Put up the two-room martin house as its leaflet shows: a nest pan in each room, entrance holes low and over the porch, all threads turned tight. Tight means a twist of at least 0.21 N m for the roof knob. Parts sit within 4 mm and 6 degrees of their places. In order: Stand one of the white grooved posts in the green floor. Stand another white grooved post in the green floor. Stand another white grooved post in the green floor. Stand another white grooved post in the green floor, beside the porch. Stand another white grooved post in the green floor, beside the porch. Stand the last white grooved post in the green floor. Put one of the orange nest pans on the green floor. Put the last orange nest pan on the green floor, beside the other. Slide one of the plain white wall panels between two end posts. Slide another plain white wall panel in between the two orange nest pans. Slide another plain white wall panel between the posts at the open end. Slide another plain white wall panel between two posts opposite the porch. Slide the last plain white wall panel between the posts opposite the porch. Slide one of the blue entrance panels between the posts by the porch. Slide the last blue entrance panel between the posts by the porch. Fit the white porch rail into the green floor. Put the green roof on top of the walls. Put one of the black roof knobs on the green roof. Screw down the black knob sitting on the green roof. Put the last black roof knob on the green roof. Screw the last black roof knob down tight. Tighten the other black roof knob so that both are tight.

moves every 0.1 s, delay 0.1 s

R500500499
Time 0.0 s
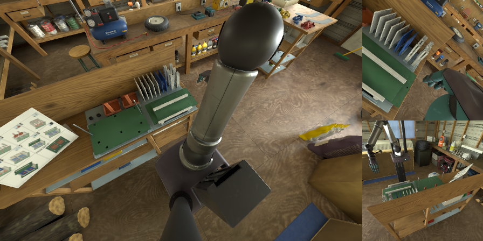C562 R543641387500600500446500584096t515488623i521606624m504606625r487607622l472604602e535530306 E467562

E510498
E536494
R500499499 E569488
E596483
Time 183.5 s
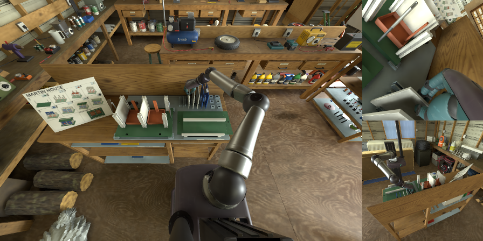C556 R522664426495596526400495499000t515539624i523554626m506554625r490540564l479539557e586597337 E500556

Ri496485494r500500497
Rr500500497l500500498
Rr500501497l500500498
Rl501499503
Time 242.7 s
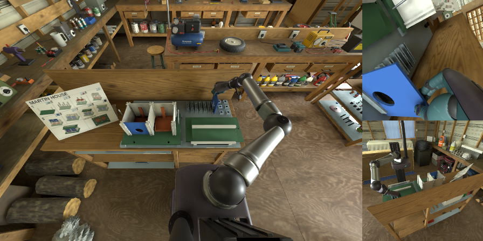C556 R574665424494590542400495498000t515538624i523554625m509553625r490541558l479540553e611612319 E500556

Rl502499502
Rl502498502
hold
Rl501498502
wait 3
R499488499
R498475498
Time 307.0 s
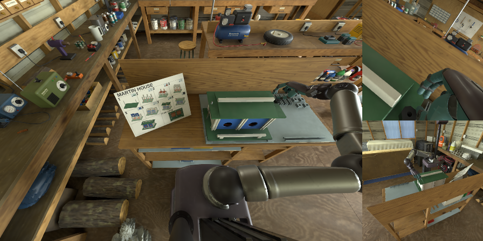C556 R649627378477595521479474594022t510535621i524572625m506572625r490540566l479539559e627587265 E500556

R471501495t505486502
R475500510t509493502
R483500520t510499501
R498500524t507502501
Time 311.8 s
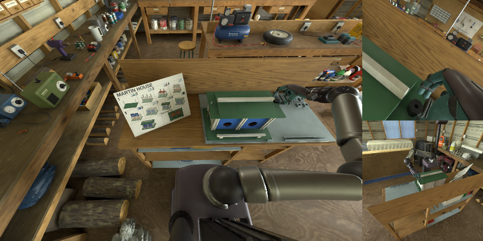C556 R646628375477595521478474594041t514516625i524572625m506572625r490540566l479539559e626586261 E500556

R486500520t499506500
R499500524t498508499
R510499521
R520499512t497506499
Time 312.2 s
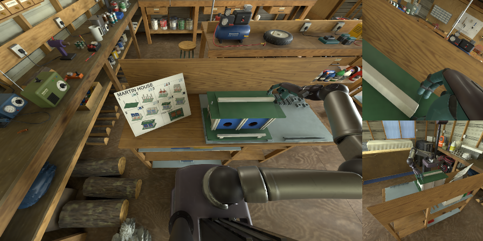C556 R640628380477595521478474594040t518517625i524572625m506572625r490540566l479539559e626585264 E500556

R525500500t494504500
R524501487t492501500
R517501476t492496501e503506486
R502501472t494491501e502501476
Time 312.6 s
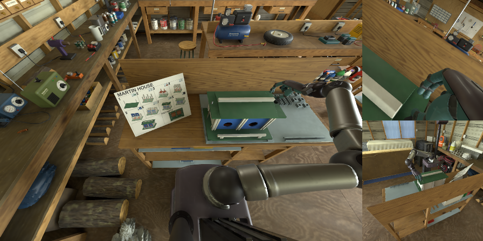C556 R646627383477595521478474594028t518529623i524572625m506572625r490540566l479539559e627587268 E500556

R490500472t499488502e500497471
R487500478t502489502e499496476
R491499484t507491501
R497499491t506497500
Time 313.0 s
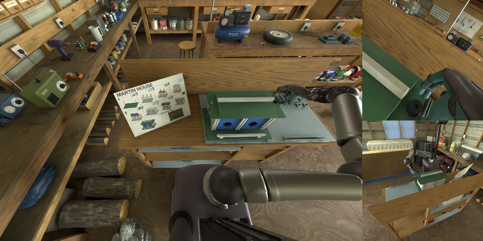C556 R646628374477595521478474594037t509520624i524572625m506572625r490540566l479539559e626587260 E500556

Rt503502500
Rt502504500
Rt501504500
hold
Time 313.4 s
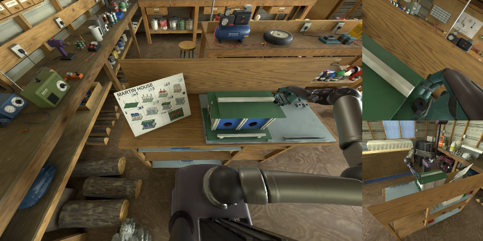C556 R646627372477595521478474594038t514519625i524572625m506572625r490540566l479539559e626586258 E500556

hold
R499499502
R496499506
R488499508
R480499509
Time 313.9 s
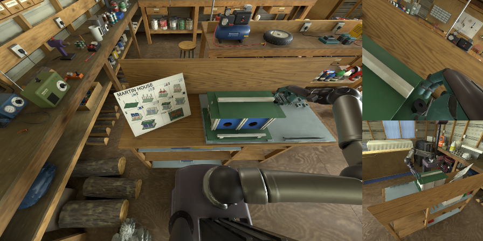C556 R646627373477595521478474594036t515521625i524572625m506572625r490540566l479539559e626586259 E500556

R479499514
R484500521
R498500524t500504499
R510500522
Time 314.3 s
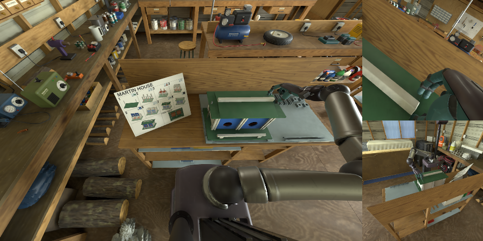C556 R640627378477595521478474594037t516520625i524572625m506572625r490540566l479539559e626585261 E500556

R521500512
R526500501t494503500
R524501487t492499500
R516501476t491494501
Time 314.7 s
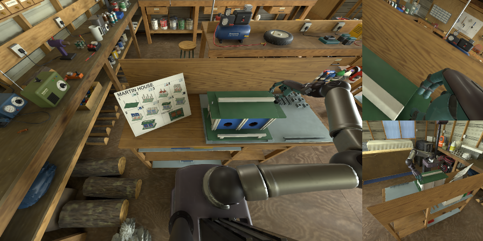C556 R646627383477595521478474594027t519530623i524572625m506572625r490540566l479539559e627587269 E500556

R502501472t494489502
R489501473t498486502e500497471
R477500484t502487502e499495477
R472499495t506491501e498494486
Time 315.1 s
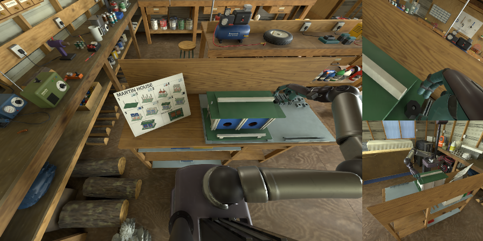C556 R648628376477595521478474594032t507525623i524572625m506572625r490540566l479539559e626586263 E500556

R475499505t508496501e498494497
R482499509t507501500e499496504
R488500506t504503500e500499503
R491499500t501505500
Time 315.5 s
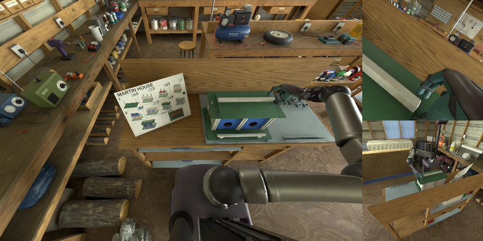C556 R640628376477595521478474594042t515515625i524572625m506572625r490540566l479539559e626585260 E500556

R499499490t500506500
R508499483t501506500
R518499484t502505500
R524499489
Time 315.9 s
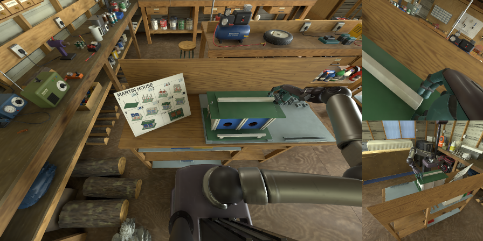C556 R639628375477595521478474594036t514521625i524572625m506572625r490540566l479539559e626584258 E500556

R519500495t500500499
R510500498t500499500
hold
Rt500499500
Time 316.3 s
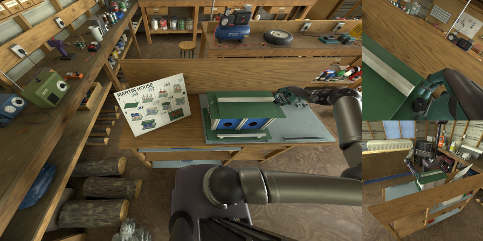C556 R646628372477595521478474594035t515523624i524572625m506572625r490540566l479539559e626586258 E500556

hold
R499497499
R498488500
R496478503
R488472513499504498500
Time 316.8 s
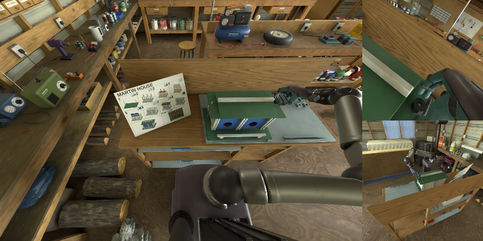C556 R646627372477595521478474594035t515522624i524572625m506572625r490540566l479539559e626586258 E500556

R479472525498508495500
R468478538497513492500
R461485546497517489500
R457492549496520488500e466446532
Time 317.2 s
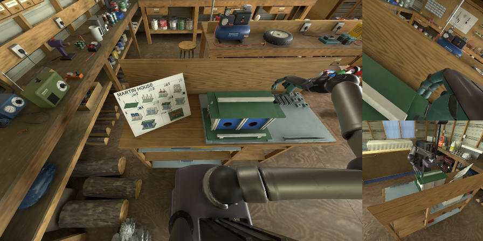C556 R639617381485597520487478597035t515522624i524572625m506572625r490540566l479539559e622576262 E500556

R455497548496521488500
R452504545495520488500
R450511541494520488500
R448518535494520489500
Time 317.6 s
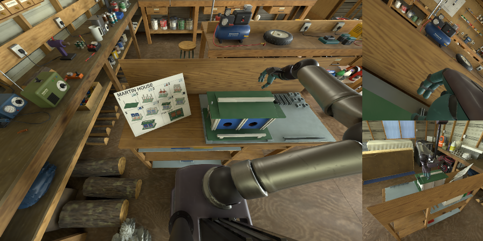C556 R625618398502599515508485599035t515522624i524572625m506572625r490540566l479539559e609557275 E500556

R448522529494520489500e427466556
R449527523493520490500e431479554
R449531519492520490500e436491554
R450536515492521490500e443501553
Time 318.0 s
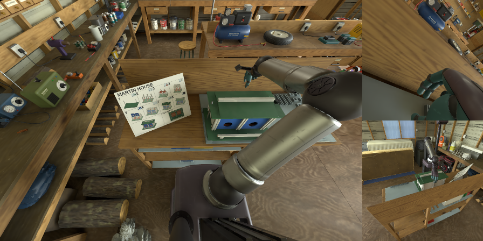C556 R608626408516599504529491595035t515522624i524572625m506572625r490540566l479539559e586544295 E500556

R451540511491521490500
R453543507490521491500
R455546504490521492500
R455547503489520492500
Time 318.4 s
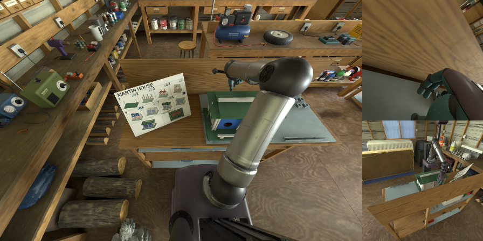C556 R592640411525596488551497586035t515522624i524572625m506572625r490540566l479539559e568546312 E500556

R456547502489520493500
R457545502489519494500
R461543501489518495500
R469537500491514497500
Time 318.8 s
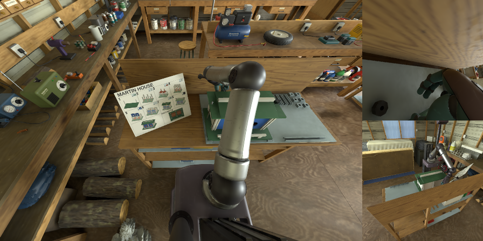C556 R577656412527591470570503571035t515522624i524572625m506572625r490540566l479539559e557558328 E500556

R479530500494510498500
R490518499e496521513
R496509499e500512507
hold
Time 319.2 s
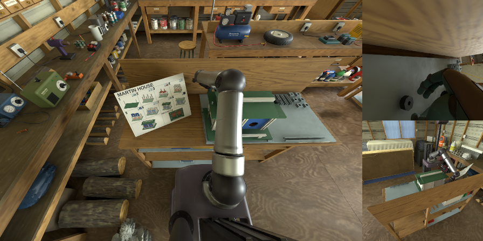C556 R570666411525588460578506562035t515522624i524572625m506572625r490540566l479539559e550570337 E500556

hold
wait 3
R502499499
R503499499
hold
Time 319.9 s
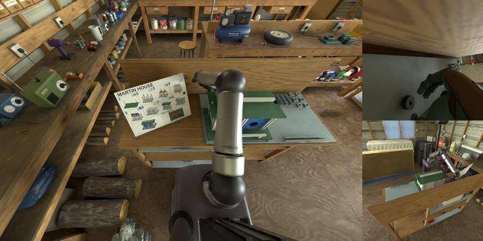C556 R569666412525588460578506562035t515522624i524572625m506572625r490540566l479539559e551571338 E500556

hold
hold
R500506499500501500500
R500514499500502500500
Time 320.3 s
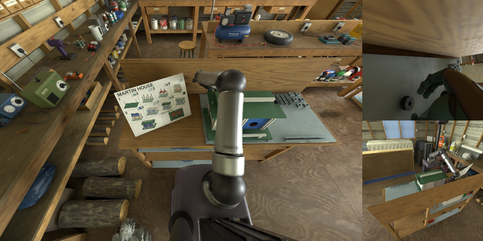C556 R570666412525588460578506562035t515522624i524572625m506572625r490540566l479539559e551571338 E500556

R500520499
R501519499
R501513499
hold
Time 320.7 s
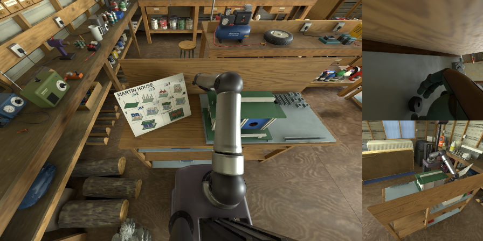C556 R570672412525588460579506561035t515522624i524572625m506572625r490540566l479539559e550575340 E500556

hold
hold
Rt500504500i500495500m500495500
hold
Rt500504500i500495500m500495500
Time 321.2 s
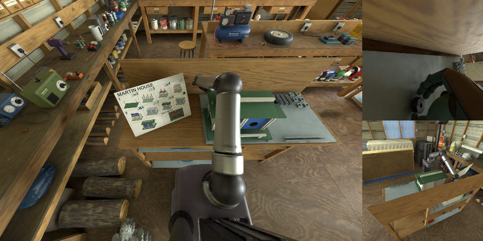C556 R570673412525588460579506561031t515524624i524569625m506570626r490540566l479539559e550575340 E500556

Rt500504500i500495500m500494500
Ri500495500
Rt499500500i500499500m500499500
Rt500507498i500497499m500498498r500500499
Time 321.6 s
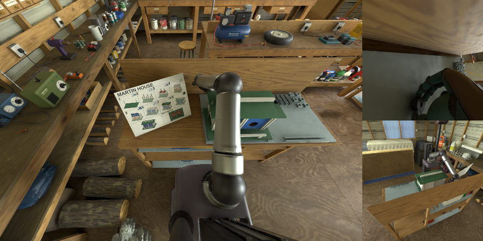C556 R570673412525588460579506561025t515525625i524565626m506565626r490540566l479539559e550575340 E500556

Rt501514496i499495498m500495497r500500497l500500497
R500498499t502518495i499492498m499492497
R500491499r500500497
R500482499i499491497m499492497r500500497l501501498
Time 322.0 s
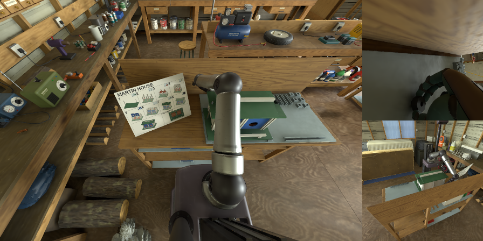C556 R570673412525588460579506561022t515528624i524565626m506565625r490540563l479539557e550575340 E500556

R500470499500497500500m500492497l501501498
R500461499500493500500r500500497l501501498
R500453498500487500500l500500498
R500448498500482500500r500501497l500500498e509463474
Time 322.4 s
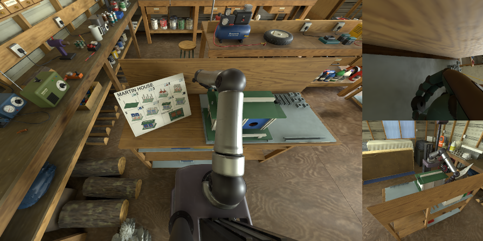C556 R570665412526588460577506564022t515528624i524565625m506564625r490540560l479540554e550570337 E500556

R499445496500479500500e511460470
R498444494500478500500r500501498l500501498e511461466
R495445489500478500500e509460462
R493447484500478501500
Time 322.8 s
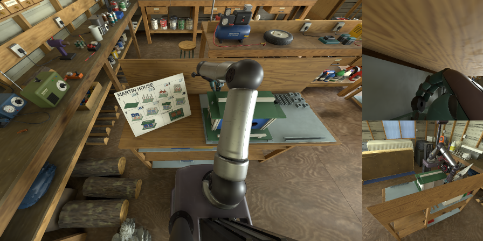C556 R569644411536588469558506582022t515528624i524565625m506564625r490541557l478541552e553556327 E500556

R490449478500478501500r500501499
R488452473500478500500
R486455469500478500500
R485458465499479500500i498491498r499502499
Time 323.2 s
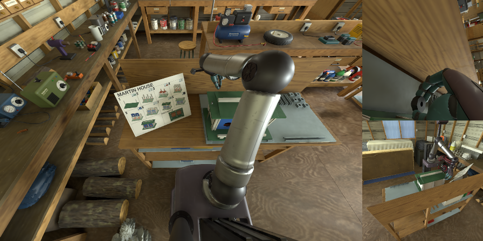C556 R566627404543588479534506594022t515528624i524565625m506564625r490542556l478541551e555543311 E500556

R483463461499479500500
R482470457500479500500
R480482453500478501500
R479492451500478501500
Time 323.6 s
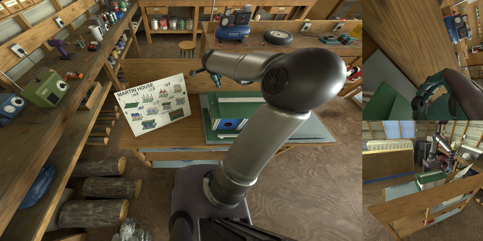C556 R560615391547588491508506599022t515528624i523565626m506564625r490543556l478542551e554532291 E500556

R479502452499479500500
R481507456500482500500
R486511466500487500500
R491512476500491501500
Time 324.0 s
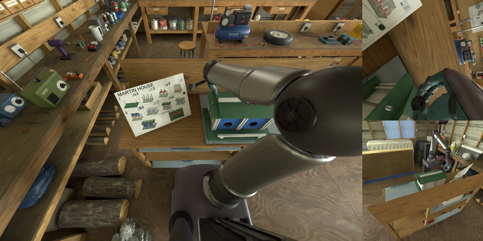C556 R553615376548588503484506599022t515528624i523565626m506564625r489543556l478542551e549527272 E500556

R495510487
hold
hold
hold
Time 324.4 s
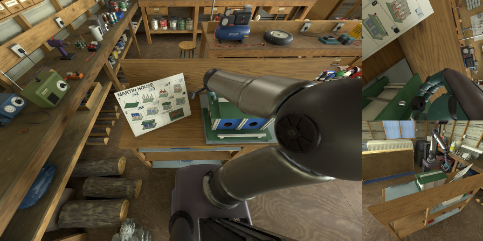C556 R551618372547588505478506597022t515528624i523565626m506564625r489543556l478542551e546527266 E500556

R502505499499500503500
R503510498500500506500
R503514497500500506500
R503514497500500505500
R501513498
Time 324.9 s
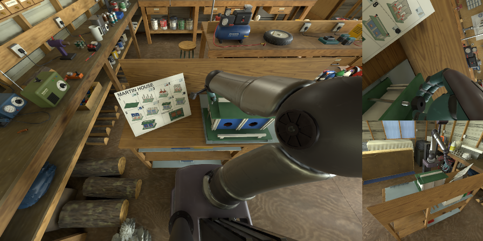C556 R551621371543590505478505597022t515528624i523565626m506564625r489543556l478542551e547527267 E500556

R501511499500501501500
R501509500501504500500
R501508500501509500500
R501509500500514500500
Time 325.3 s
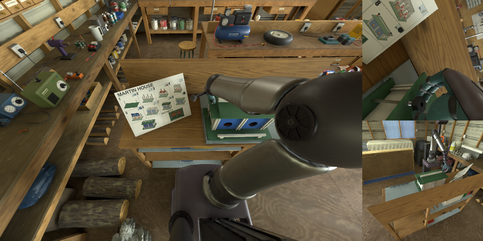C556 R551625372541591505479504598022t515527624i523564625m506564624r489543556l478542551e548527269 E500556

R502510501499517500500t503516496i499491497m500495499
R502507500499519500500
R501504499500519500500
R501504499500517500500
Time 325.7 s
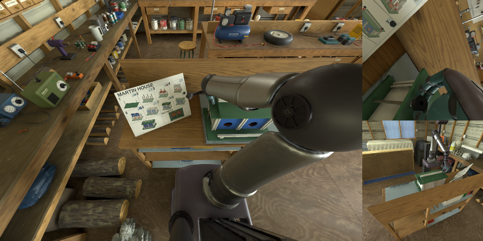C556 R551627372541591499494504600020t514528624i523564625m506562624r489543556l478542551e549527274 E500556

R501504499500515500500
hold
hold
Rt506515496
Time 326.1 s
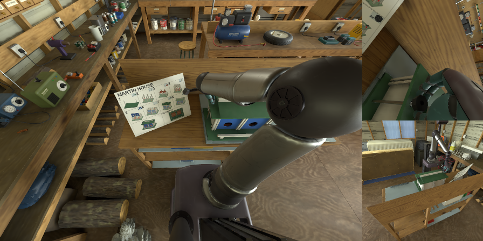C556 R551627372540591491514504599020t513529624i524564625m506563625r489543556l478542551e549528278 E500556

hold
hold
R500495498
R500488498499500501500
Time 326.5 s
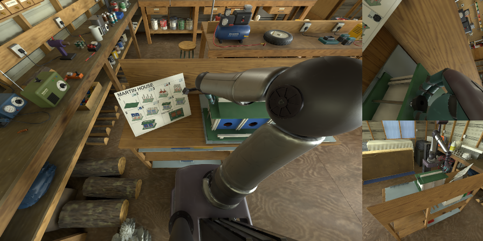C556 R551627372540591490515504599020t513529624i524565625m506563625r489543556l478542551e549528278 E500556

R501485498500498504500
R502486498500495506500
R503491498501492508500
R503494498501491509500
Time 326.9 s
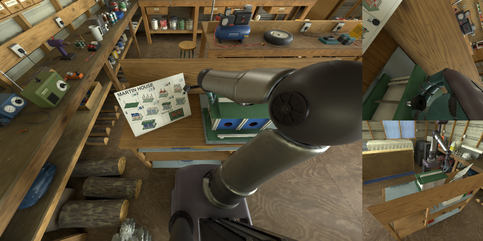C556 R551623372537592491513505599020t516528624i524565625m506562625r489543556l478542551e549527274 E500556

R503495498501491510500
R503495498500491510500
R503495499500491510500
R503495499501490510500
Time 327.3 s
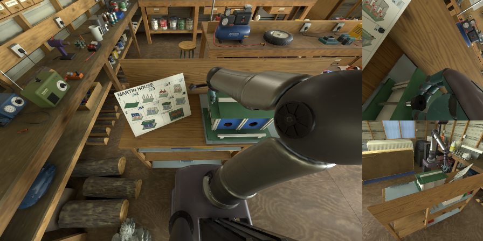C556 R552622371527596494502505600020t516528624i524565625m506562625r489543556l478542551e548527269 E500556

R503495499501490510500
R503496499501491510500
R503496499501492509500
R502497500501492508500
